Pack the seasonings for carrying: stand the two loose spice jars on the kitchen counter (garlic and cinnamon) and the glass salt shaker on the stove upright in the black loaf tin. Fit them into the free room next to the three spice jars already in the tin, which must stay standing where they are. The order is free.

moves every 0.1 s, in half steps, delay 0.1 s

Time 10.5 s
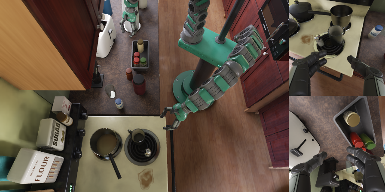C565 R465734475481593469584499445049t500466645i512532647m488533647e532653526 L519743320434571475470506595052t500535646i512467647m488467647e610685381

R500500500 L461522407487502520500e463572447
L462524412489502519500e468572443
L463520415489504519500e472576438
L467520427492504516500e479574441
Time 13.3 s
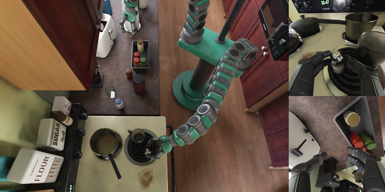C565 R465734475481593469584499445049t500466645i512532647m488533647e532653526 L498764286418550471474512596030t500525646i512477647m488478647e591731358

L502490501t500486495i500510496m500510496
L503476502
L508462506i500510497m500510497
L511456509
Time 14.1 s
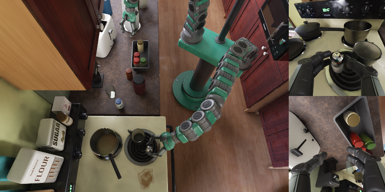C565 R465734475481593469584499445049t500466645i512532647m488533647e532653526 L500753288418550471474512596028t500524645i512479646m488479646e594720360

hold
L502498501
L517486507
L532474517e527450520
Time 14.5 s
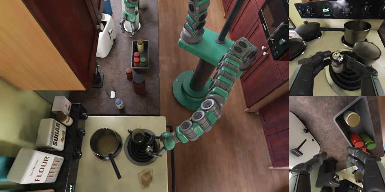C565 R465734475481593469584499445049t500466645i512532647m488533647e532653526 L501753288418550471474512596028t500524645i512479646m488479646e594720360

L536470536e533440534
L530468549500502500500
L526474558
L519478573501504498500
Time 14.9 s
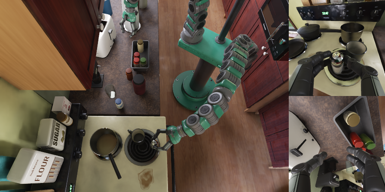C565 R465734475481593469584499445049t500466645i512532647m488533647e532653526 L508747296417549472474512596028t500524645i512479646m488479646e601708366

L511480584501506498500
L508482597501506498500
L508480604499506497500
L508480606499506497500
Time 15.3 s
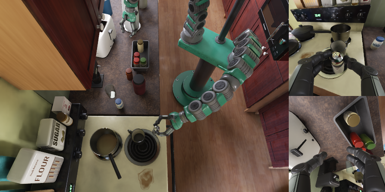C565 R465734475481593469584499445049t500466645i512532647m488533647e532653526 L510743316417549475478512597028t500524645i512479646m488479646e611693374

L510478608501506498500
L508478606503506499500
L508482606501506498500
L506482610501506498500
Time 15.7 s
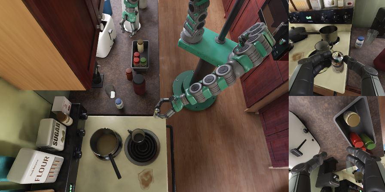C565 R465734475481593469584499445049t500466645i512532647m488533647e532653526 L513738343416550478482513598028t500524645i512479646m488479646e622679387

L503482608501506498500
L500482608503508499500
L497488609503508499500
L495486609500506500500
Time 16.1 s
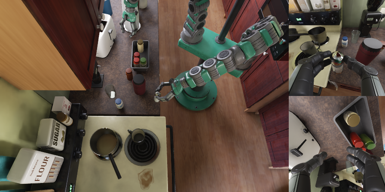C565 R465734475481593469584499445049t500466645i512532647m488533647e532653526 L513734367415550482486512598028t500524645i512479646m488479646e625672399

L491492612501506498500
L487490609500506500500
L486492608500506500500
L482496610501506498500
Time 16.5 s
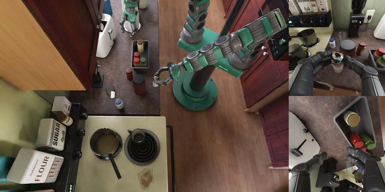C565 R465734475481593469584499445049t500466645i512532647m488533647e532653526 L510733391415550485490512599028t500524645i512479646m488479646e624667413

L479496608501506498500
L476498609502508501500
L474500608502508501500
L473502609500506500500
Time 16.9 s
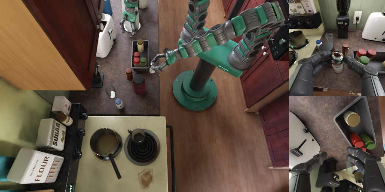C565 R465734475481593469584499445049t500466645i512532647m488533647e532653526 L505732414414550489495512599028t500524645i512479646m488479646e619664427

L471502608500506500500
L471504605500508500500
L469508604500508500500
L467514603
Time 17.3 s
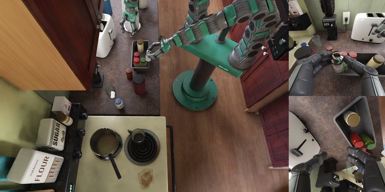C565 R465734475481593469584499445049t500466645i512532647m488533647e532653526 L499733438414551493499512599028t500524645i512479646m488479646e612664444

L468520599502504501500
L472524582502504501500
L477522559500504500500
L486512532
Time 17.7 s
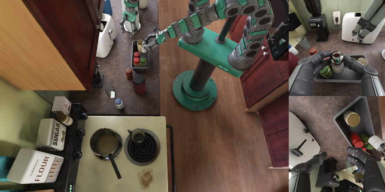C565 R465734475481593469584499445049t500466645i512532647m488533647e532653526 L493738454414551495501512599028t500524645i512479646m488479646e606666454

L495502511
hold
hold
hold
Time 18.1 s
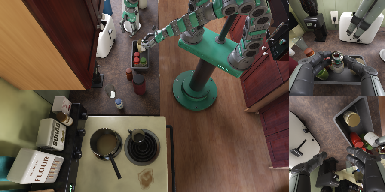C565 R465734475481593469584499445049t500466645i512532647m488533647e532653526 L492738457414551496502512599028t500524645i512479646m488479646e604667458

hold
L499518494502500501500
L498542492
L499564494t500486495i500509498m500509498
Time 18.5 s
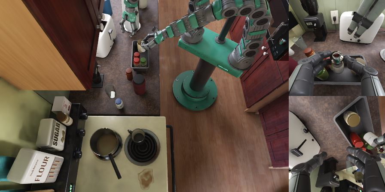C565 R465734475481593469584499445049t500466645i512532647m488533647e532653526 L492741456413550496502511599028t500524645i512479646m488479646e603668455

L498574499499500502500
L498572499
L499562497
L499552497
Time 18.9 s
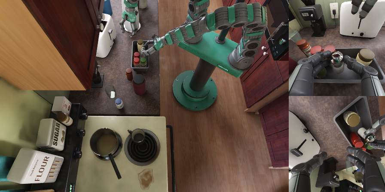C565 R465734475481593469584499445049t500466645i512532647m488533647e532653526 L491758456413549496502511599028t500523645i512478647m488478647e597682442

L499544497500500500500
L501534498
L501524498t500490497i500508498m500508498
L501512498t500497499i500503499m500503499
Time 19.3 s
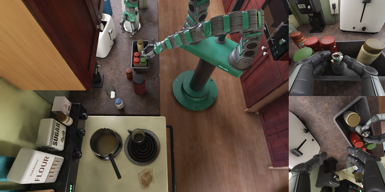C565 R465734475481593469584499445049t500466645i512532647m488533647e532653526 L491765455413549496502511599028t500523645i512478647m488478647e595687439

L500504500t500501500i500499500m500499500
Lt500501500
Lt500501500i500498500m500498500
Lt500502500i500497500m500497500
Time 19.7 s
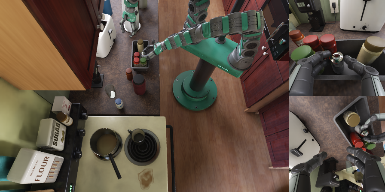C565 R465734475481593469584499445049t500466645i512532647m488533647e532653526 L491766455413549496502511599032t500525645i512476647m488477647e594688438

Lt500503500i500496500m500496500
hold
hold
Lt500501500m500499500
Lm500499500
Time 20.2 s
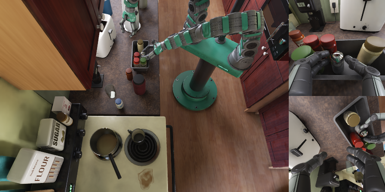C565 R465734475481593469584499445049t500466645i512532647m488533647e532653526 L491766455413549496502511599039t500529645i512472647m488472647e594688439

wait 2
R503504478501498498500t500497500i500504500m500503500 L500480500
R502510453503498499500 L504458501
R503516427504498498500t500497500i500503500m500503500 L521442497
R505518410504496498500 L542438494
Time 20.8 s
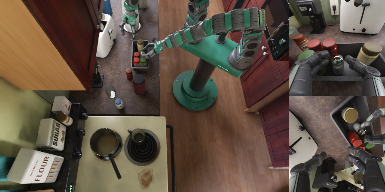C565 R465736466483594471584499446054t500464645i512535647m488535647e530653518 L493758455413549496502512599039t500529645i512472647m488472647e598682441

R506518396503496499500 L567448489
R505516402503496499500 L577462486
R504512440 L551476488e550472500
R502506479 Le514480522
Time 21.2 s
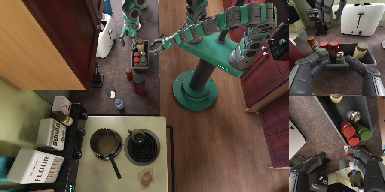C565 R466739447485595473586499449055t500463645i512536647m488536647e526655502 L507750453413549496502512599039t500529645i512472647m488472647e612673440

Le499484533
Le497488534
Le498490532
Le498492532
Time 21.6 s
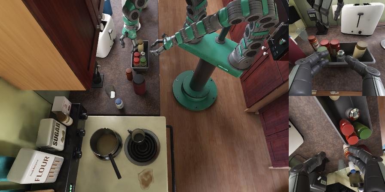C565 R466739447484595472586499449055t500463645i512536647m488536647e527655502 L507749452413549496502512599039t500529645i512472647m488472647e611671447

Le499494531
Le499494531
L500500500e498496528
Le499498526
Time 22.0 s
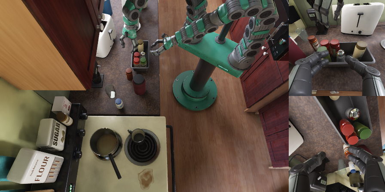C565 R466739447484595472586499449055t500463645i512536647m488536647e527655502 L507750453413549496502511599039t500529645i512472647m488472647e611670452

R501502496 L504498501t500502500i500498500m500498500e502496526
R502508461503500499500 L535488494t500508500i500492500m500492500e534486510
R505516420506498499500 L572476485t500513500i500487500m500487500e570474492
R507520399506496499500 L591468482t500513500i500487500m500487500e593468480
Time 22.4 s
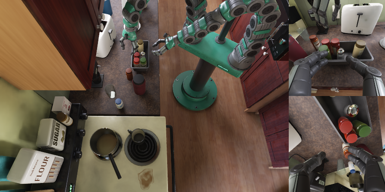C565 R467741439485596474586500449056t500463645i512536647m488536647e526656494 L514747451413549496502512599053t500536645i512465647m488465647e619667455

R505520402504496498500 L596472482e596472478
R504516421 L590470483e596474478
R504512443500498500500 L585474484e593480480
R501506469 L567480487e573484491
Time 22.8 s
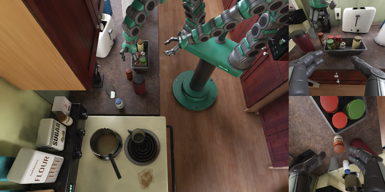C565 R468744423487596476587500451056t500463645i512536647m488536647e523660480 L532741448413549496502512599069t500544645i512457647m488457647e634662452

R499502490 L546482492e552486513
L525494495e526492519
R502498501500500500500 L510498499e508496510
Le502498501
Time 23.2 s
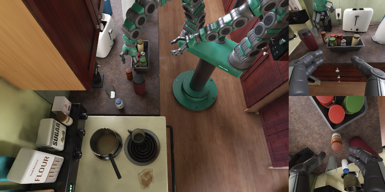C565 R468745420487596476587500452056t500463645i512536647m488536647e523661477 L541738446413549496502512599070t500544645i512457647m488457647e646660454

L500500500501500498500
hold
R498502499
R494518494
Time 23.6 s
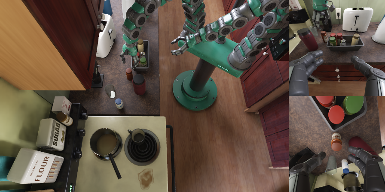C565 R468745420487596476587500452056t500463645i512536647m488536647e523661477 L541738446413550496502511599070t500544645i512457647m488457647e646659453

R493536488
R492546487
R493548488499500502500t500502500i500498500m500498500
R494544491t500505500i500495500m500495500
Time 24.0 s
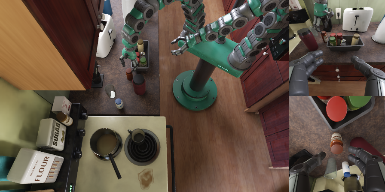C565 R466753418487596476587500452055t500463645i512536647m488536647e521664475 L541738446413550496502511599070t500544645i512457647m488457647e646659453

R497538493m500495500
R499526497t500505500i500495500m500495500
Rt500505500i500495500m500495500
Rt500505500i500495500m500495500
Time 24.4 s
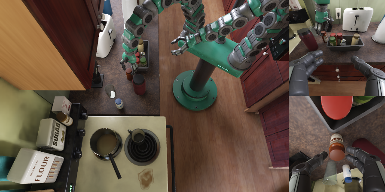C565 R466759417487596476587500452043t500469646i512530647m488530647e519668473 L541738446413550496502511599070t500544645i512457647m488457647e646659453

Rt500505500i500495500m500494500
Rt500501500i500495500m500494500
Rt500502499i500499499m500498499
Rt500508498i500496499m500496499
Rt500514496i500492498m500493497
R500498500t500515496i500490498m500490497
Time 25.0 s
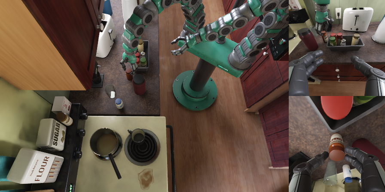C565 R466759417486596476587500452037t500472645i512527646m488526647e519668473 L541738446413550496502511599070t500544645i512457647m488457647e646659453

R500480500i500489497
R500458500t500509498i500492498m500493498
R502436501
R501420503m500492498
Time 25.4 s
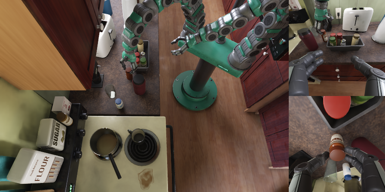C565 R466755417486596476587500452036t500473645i512527646m488526646e520666473 L541738446413550496502511599070t500544645i512457647m488457647e646659453

R500406507500496500500t500511497i500491498m500491498
R506408516501488498500t500513497i500490498m500490498
R511418541500482500500t500513496i500489497
R520438568500480500500
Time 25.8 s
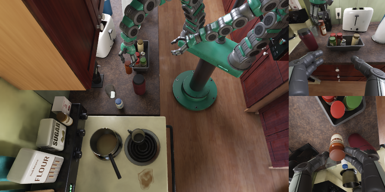C565 R467734419488596475590500457036t500473645i512527647m488526647e523657479 L541738446413550496502511599070t500544645i512457647m488457647e646659453

R527460590500478500500t500513496
R528482598501476498500e523472585
R529494601501476498500
R528500603501476498500
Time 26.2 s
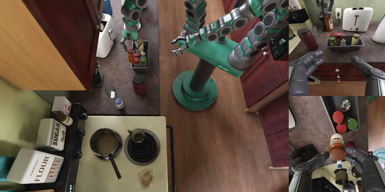C565 R473727439492596473596500472036t500473645i512527646m488526647e529651498 L541738446413550496502511599070t500544645i512457647m488457647e646659453

R528508598501478498500
R526510594500480500500
R522516575501484498500
R516512552503490499500
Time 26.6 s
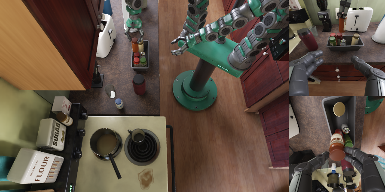C565 R479729459496596472599500488036t500473645i512527646m488526647e533650517 L541738446413550496502511599070t500544645i512457647m488457647e646659453

R508510527
hold
hold
hold
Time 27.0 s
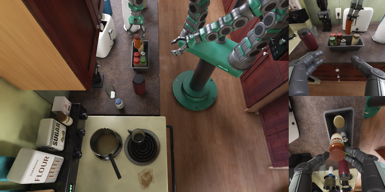C565 R480730464497596473600500491036t500473645i512527646m488526647e533651519 L541738446413550496502511599070t500544645i512457647m488457647e646659453

R497520501
R497542501501502498500
R500562500
R500572500
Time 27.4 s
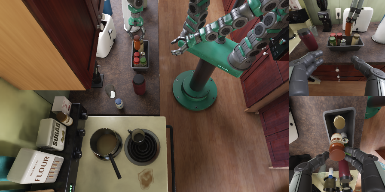C565 R480735464498596473600500490036t500473645i512527646m488526647e532652519 L541738446413550496502511599070t500544645i512457647m488457647e646659453

R499572502
R502564501
R501552503
R503544502
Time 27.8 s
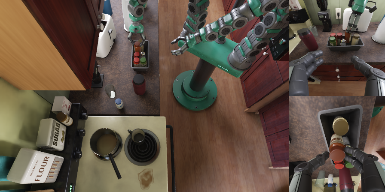C565 R480751464498596473599499490036t500473645i512527646m488526647e527659519 L541738446413550496502511599070t500544645i512457647m488457647e646659453

R502532501e494510491
R500522500t500510497i500492498m500492498
R499512502t500503499i500497499m500497499
R500502500t500499500i500501500m500501500
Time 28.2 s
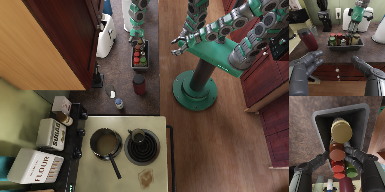C565 R480758465498596474599499490036t500473645i512527646m488526647e526661518 L541738446413550496502511599070t500544645i512457647m488457647e646659453

Rt500499500i500501500
Rt500499500i500502500m500502500
Rt500498500i500502500m500503500
Rt500495500i500505500m500506500
Rt500496500i500504500m500504500
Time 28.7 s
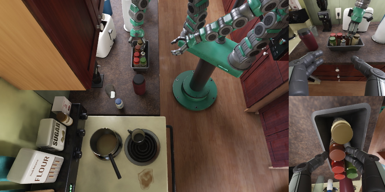C565 R480758465498596473599500490042t500470645i512529646m488529647e526661518 L541738446413550496502511599070t500544645i512457647m488457647e646659453

Ri500502500
hold
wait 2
R500482500
R502460501
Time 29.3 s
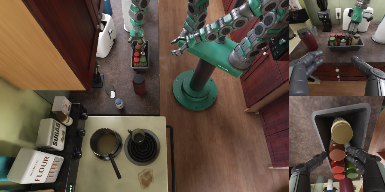C565 R480758465498596473599500490048t500467645i512532646m488532647e526661518 L541738446413550496502511599070t500544645i512457647m488457647e646659453

R509442504
R519432511t500497500i500503500m500503500
R536428519t500492500i500508500m500509500
R552432527t500487500i500513500m500513500
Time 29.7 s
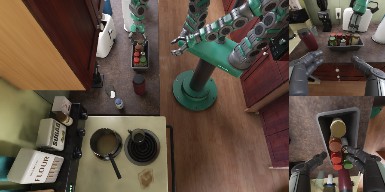C565 R482747466497596473599500490049t500466645i512533646m488533647e531656520 L541738446413550496502511599070t500544645i512457647m488457647e646659453

R558436532t500490500
R555444529
R544456524
R529470517
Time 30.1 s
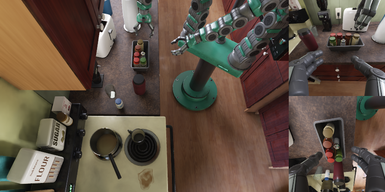C565 R494732472497596473599500489073t500454645i512545647m488545647e545649528 L541738446413550496502511599070t500544645i512457647m488457647e646659453

R516486508
hold
hold
hold
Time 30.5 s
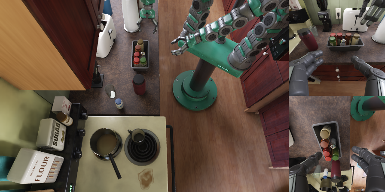C565 R498728474497596473599500490074t500454645i512545646m488545647e549648531 L541738446413550496502511599070t500544645i512457647m488457647e646659453

hold
hold
hold
hold
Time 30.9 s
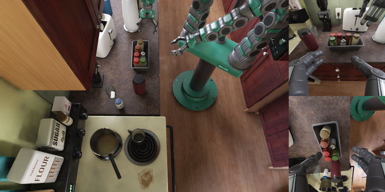C565 R498728474498596473599500490074t500454645i512545646m488545647e549648531 L541738446413550496502511599070t500544645i512457647m488457647e646659453

hold
hold
hold
hold
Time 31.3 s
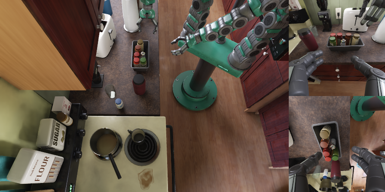C565 R498728474498596473599500490074t500454645i512545646m488545647e549648531 L541738446413550496502511599070t500544645i512457647m488457647e646659453

done
